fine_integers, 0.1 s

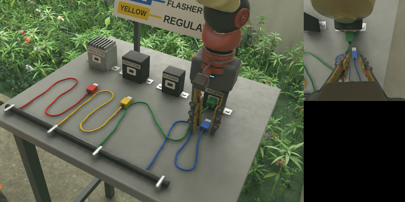R 668 -208 27, 0 0 -100, 20 -98 0, 33. Camera 163 -429 509, 63 47 -62, 62 -78 4
66802,-20796,2665,31256,3115,12,3283

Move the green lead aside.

66752,-20775,2692,31249,3248,-8,0
